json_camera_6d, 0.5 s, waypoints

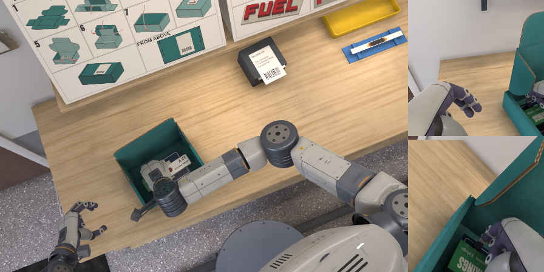R -154 136 1307, 1 24 97, -55 -81 21, 36, tips 15 11 124, 15 82 125, 7 44 71, -10 40 62, -21 39 56. L -296 226 1163, 48 -6 87, 49 84 -21, 50, tips 15 -14 125, 23 -79 125, 6 -80 125, -9 -40 66, -21 -39 60. Base. Camera 1332, -1 -24 -97
{"right": {"position": [-0.154, 0.136, 1.307], "rotation": [-0.835, 0.537, -0.122, -0.551, -0.809, 0.207], "gripper": 0.036, "thumb": [0.015, 0.011, 0.124], "index": [0.015, 0.082, 0.125], "middle": [0.007, 0.044, 0.071], "ring": [-0.010, 0.040, 0.062], "little": [-0.021, 0.039, 0.056]}, "left": {"position": [-0.296, 0.226, 1.163], "rotation": [0.724, -0.532, -0.438, 0.491, 0.844, -0.215], "gripper": 0.050, "thumb": [0.015, -0.014, 0.125], "index": [0.023, -0.079, 0.125], "middle": [0.006, -0.080, 0.125], "ring": [-0.009, -0.040, 0.066], "little": [-0.021, -0.039, 0.060]}, "base": [0.000, 0.000, 0.000]}

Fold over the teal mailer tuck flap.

{"right": {"position": [-0.148, 0.119, 1.236], "rotation": [-0.835, 0.537, -0.116, -0.550, -0.816, 0.179], "gripper": 0.036, "thumb": [0.015, 0.012, 0.124], "index": [0.015, 0.082, 0.125], "middle": [0.007, 0.044, 0.073], "ring": [-0.010, 0.040, 0.066], "little": [-0.021, 0.039, 0.059]}, "left": {"position": [-0.296, 0.226, 1.163], "rotation": [0.724, -0.532, -0.438, 0.491, 0.844, -0.215], "gripper": 0.050, "thumb": [0.015, -0.014, 0.125], "index": [0.023, -0.080, 0.126], "middle": [0.006, -0.080, 0.125], "ring": [-0.009, -0.040, 0.066], "little": [-0.021, -0.039, 0.060]}, "base": [0.000, 0.000, 0.000]}
